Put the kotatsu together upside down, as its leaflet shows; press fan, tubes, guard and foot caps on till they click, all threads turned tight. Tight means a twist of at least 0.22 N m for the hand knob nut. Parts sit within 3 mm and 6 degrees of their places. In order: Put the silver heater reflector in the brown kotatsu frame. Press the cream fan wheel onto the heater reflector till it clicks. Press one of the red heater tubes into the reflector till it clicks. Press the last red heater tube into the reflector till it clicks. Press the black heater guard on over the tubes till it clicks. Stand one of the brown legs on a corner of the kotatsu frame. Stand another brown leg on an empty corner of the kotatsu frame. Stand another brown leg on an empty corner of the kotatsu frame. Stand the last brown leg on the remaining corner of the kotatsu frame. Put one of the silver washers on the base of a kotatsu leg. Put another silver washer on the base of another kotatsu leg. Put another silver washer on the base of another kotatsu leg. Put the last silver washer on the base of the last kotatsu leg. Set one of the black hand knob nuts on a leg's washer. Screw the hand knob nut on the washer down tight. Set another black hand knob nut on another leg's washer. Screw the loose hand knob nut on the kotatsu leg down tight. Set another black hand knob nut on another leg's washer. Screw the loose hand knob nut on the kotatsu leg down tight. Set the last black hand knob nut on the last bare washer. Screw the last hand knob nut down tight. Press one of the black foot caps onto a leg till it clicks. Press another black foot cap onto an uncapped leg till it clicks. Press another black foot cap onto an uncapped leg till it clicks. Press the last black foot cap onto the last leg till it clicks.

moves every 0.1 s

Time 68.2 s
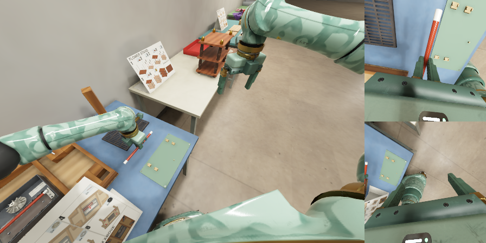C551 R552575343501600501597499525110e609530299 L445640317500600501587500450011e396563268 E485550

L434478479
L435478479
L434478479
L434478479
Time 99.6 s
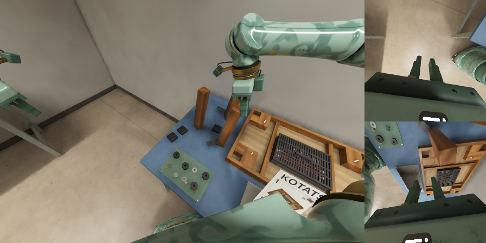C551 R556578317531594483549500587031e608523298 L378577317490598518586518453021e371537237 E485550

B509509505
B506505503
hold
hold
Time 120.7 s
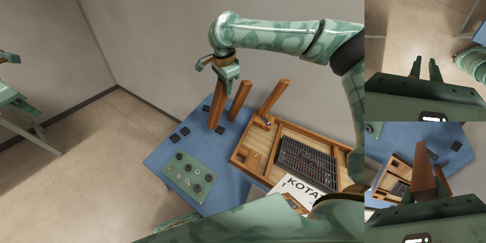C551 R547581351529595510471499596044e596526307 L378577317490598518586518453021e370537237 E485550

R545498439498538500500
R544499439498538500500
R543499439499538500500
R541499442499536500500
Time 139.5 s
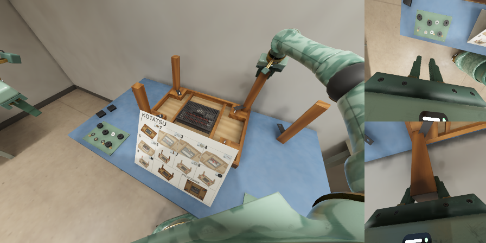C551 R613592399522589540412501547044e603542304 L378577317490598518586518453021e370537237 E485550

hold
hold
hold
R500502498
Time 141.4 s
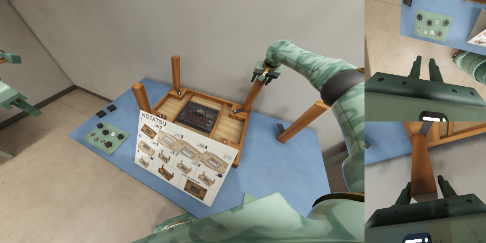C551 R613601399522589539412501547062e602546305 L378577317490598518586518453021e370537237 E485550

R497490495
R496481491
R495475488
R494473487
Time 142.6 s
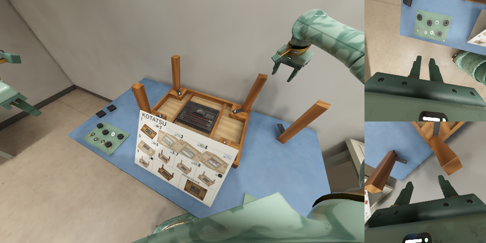C551 R622581379528594519446499584065e613536296 L378577317490598518586518453021e370537237 E485550

R539500452494550511500
R538499453497551512500
R537499455499550512504
R537499456501550512500
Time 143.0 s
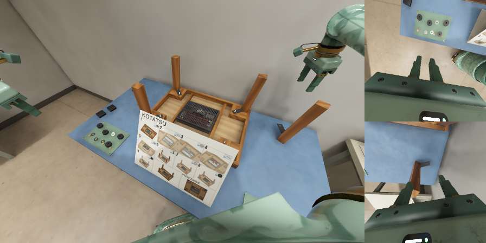C551 R639581357516599497523499597069e620535289 L378577317490598518586518453021e370537237 E485550

R536500457503550511503
R534500460504547510500
R529500467504539508500
R520505478503527505500
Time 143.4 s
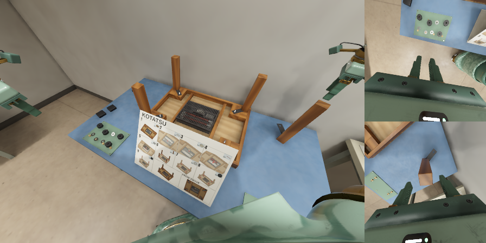C551 R651581344502600498572500570070e629537276 L378577317490598518586518453021e370537237 E485550

R511510488502515502500
R504508495501506501500
hold
hold
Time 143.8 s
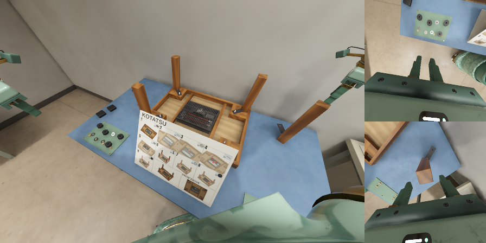C551 R654583341500600500581500559070e631538272 L378577317490598518586518453021e370537237 E485550

hold
hold
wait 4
R500508500500501500500
R500517501
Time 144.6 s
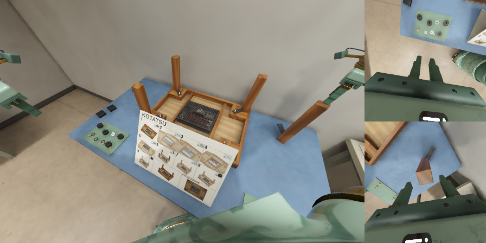C551 R654586341500600500581500559070e631538272 L378577317490598518586518453021e370537237 E485550

R500525501500502500500
R500529501500502500500
R500529500500502499500
R501526500
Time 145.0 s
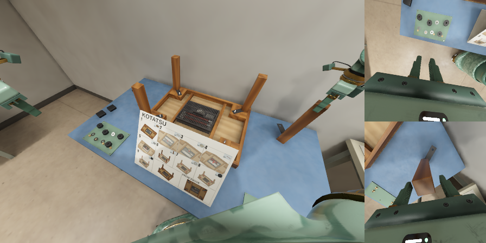C551 R654597341501600500582500557070e631540272 L378577317490598518586518453021e370537237 E485550

R500520499
R500515499
R500508499
hold
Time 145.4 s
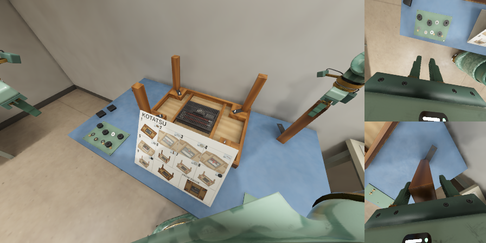C551 R654603341501600500582500557070e631542272 L378577317490598518586518453021e370537237 E485550

hold
R500499500500500500460
R500499500500500500460
R500500500500500500460
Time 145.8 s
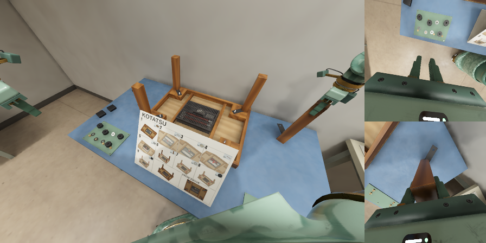C551 R654603341500600500582500557044e631542272 L378577317490598518586518453021e370537237 E485550

R500500499500500500490
R501500499500500500490
R501500500500500500490
hold
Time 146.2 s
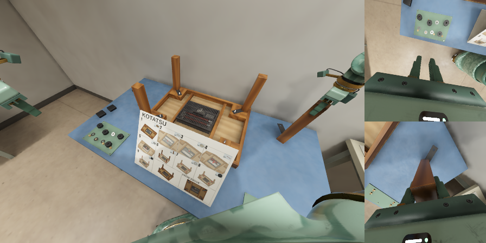C551 R654603341500600499582500557044e631542273 L378577317490598518586518453021e370537237 E485550

R500500500
hold
hold
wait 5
R500494500
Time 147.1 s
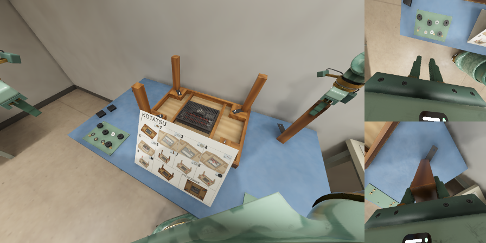C551 R654603341500600500582500557044e631542273 L378577317490598518586518453021e370537237 E485550

R500486500
R500473500
R499461499
R493454498501499501500
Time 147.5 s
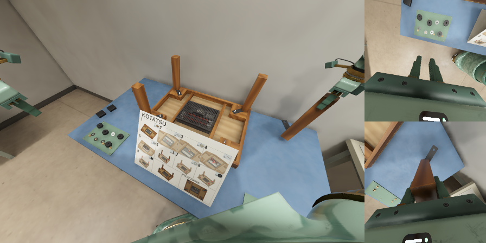C551 R653591341500600499582500557044e631540272 L378577317490598518586518453021e370537237 E485550

R484455495501497501500
R469470489501495500500
R454485484500493500500
R443495479500491500500
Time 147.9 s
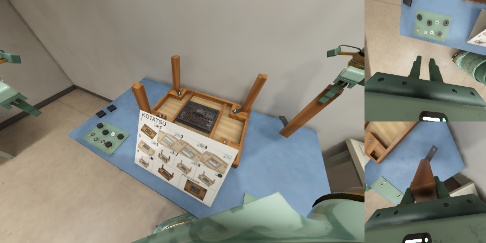C551 R639581336501600500578500563044e633539266 L378577317490598518586518453021e370537237 E485550

R438498478500490501500
R435499477500489501500
R435499477499489501500
R436499477499490501500
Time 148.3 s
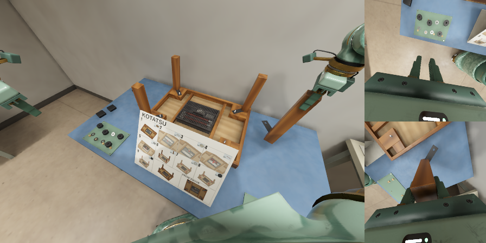C551 R613581327501600500567499574044e635540260 L378577317490598518586518453021e370537237 E485550

R435498478499490501500
R435499477499490501500
R435499477500490501500
R437499477500490501500
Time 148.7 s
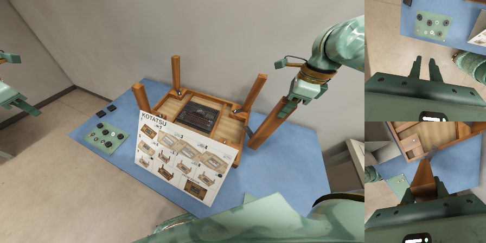C551 R587581319501600500557499582044e634539264 L378577317490598518586518453021e370537237 E485550

R439499478499490501500
R449502481499492501500e488495528
R463506487500494500500e491494521
R479513492500496500500
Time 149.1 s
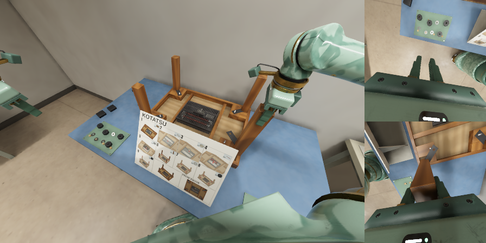C551 R568584313501600501547499588044e630538274 L378577317490598518586518453021e370537237 E485550

R492520496
R499515498
hold
hold
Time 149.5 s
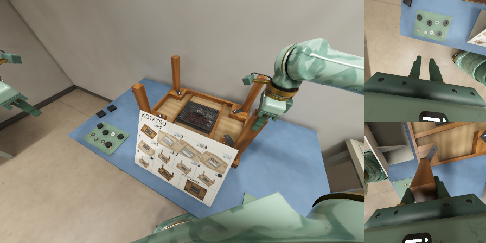C551 R567589312500600500547500588044e629539275 L378577317490598518586518453021e370537237 E485550

hold
hold
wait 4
R499500499
R498502498
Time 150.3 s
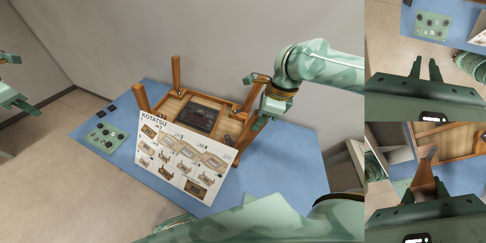C551 R567589312500600500547500588044e629539275 L378577317490598518586518453021e370537237 E485550

R497505497
R498507498
R500507499
R500506499
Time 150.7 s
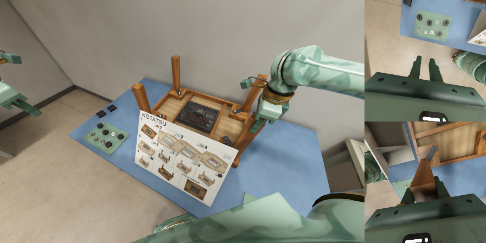C551 R566592312500600500547500588044e629540275 L378577317490598518586518453021e370537237 E485550

hold
hold
hold
hold
R500503499
